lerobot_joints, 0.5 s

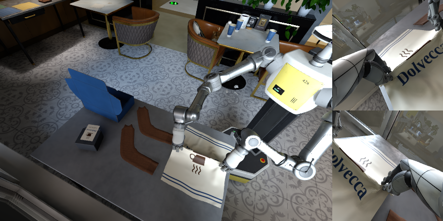R joints 63 25 -48 56 76 -57 -17, 812 -95 60, -8 7 -99, 66 75 0, 0, tips 17 44 134, 28 54 136, 6 55 135, -11 51 131. L joints 35 22 -43 105 6 -96 74, 655 114 60, 4 -10 -99, -94 -35 0, 0, tips 17 -42 134, 24 -54 136, 6 -53 135, -11 -51 131. Torso joints 709. Base. Camera 1164 236 947, -37 -54 -76, -87 50 6
{"right_j1.pos": 62.6, "right_j2.pos": 25.5, "right_j3.pos": -47.9, "right_j4.pos": 55.9, "right_j5.pos": 75.9, "right_j6.pos": -57.3, "right_j7.pos": -17.0, "right_grip.pos": 0, "right_thumb_x.pos": 17.4, "right_thumb_y.pos": 43.7, "right_thumb_z.pos": 134.4, "right_index_x.pos": 28.3, "right_index_y.pos": 53.5, "right_index_z.pos": 135.6, "right_middle_x.pos": 6.3, "right_middle_y.pos": 54.8, "right_middle_z.pos": 134.8, "right_ring_x.pos": -11.1, "right_ring_y.pos": 51.0, "right_ring_z.pos": 130.8, "left_j1.pos": 34.5, "left_j2.pos": 22.1, "left_j3.pos": -42.6, "left_j4.pos": 105.2, "left_j5.pos": 6.4, "left_j6.pos": -95.8, "left_j7.pos": 74.4, "left_grip.pos": 0, "left_thumb_x.pos": 17.1, "left_thumb_y.pos": -41.8, "left_thumb_z.pos": 134.5, "left_index_x.pos": 23.8, "left_index_y.pos": -54.4, "left_index_z.pos": 135.8, "left_middle_x.pos": 5.6, "left_middle_y.pos": -53.4, "left_middle_z.pos": 135.1, "left_ring_x.pos": -11.1, "left_ring_y.pos": -51.2, "left_ring_z.pos": 131.0, "t1.pos": 708.5, "forward.pos": 0.0, "left.pos": 0.0, "turn_left.pos": 0.0}

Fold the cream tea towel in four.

{"right_j1.pos": 62.7, "right_j2.pos": 25.5, "right_j3.pos": -47.8, "right_j4.pos": 56.0, "right_j5.pos": 76.0, "right_j6.pos": -57.5, "right_j7.pos": -16.9, "right_grip.pos": 0, "right_thumb_x.pos": 20.3, "right_thumb_y.pos": 72.3, "right_thumb_z.pos": 121.3, "right_index_x.pos": 20.2, "right_index_y.pos": 36.4, "right_index_z.pos": 127.8, "right_middle_x.pos": 5.8, "right_middle_y.pos": 46.7, "right_middle_z.pos": 130.8, "right_ring_x.pos": -11.1, "right_ring_y.pos": 51.9, "right_ring_z.pos": 131.7, "left_j1.pos": 34.8, "left_j2.pos": 22.0, "left_j3.pos": -42.5, "left_j4.pos": 105.5, "left_j5.pos": 6.7, "left_j6.pos": -96.4, "left_j7.pos": 74.2, "left_grip.pos": 0, "left_thumb_x.pos": 20.0, "left_thumb_y.pos": -70.5, "left_thumb_z.pos": 121.5, "left_index_x.pos": 20.3, "left_index_y.pos": -37.3, "left_index_z.pos": 128.2, "left_middle_x.pos": 5.8, "left_middle_y.pos": -45.7, "left_middle_z.pos": 131.4, "left_ring_x.pos": -11.1, "left_ring_y.pos": -51.0, "left_ring_z.pos": 130.9, "t1.pos": 708.5, "forward.pos": -0.1, "left.pos": 0.2, "turn_left.pos": 0.0}
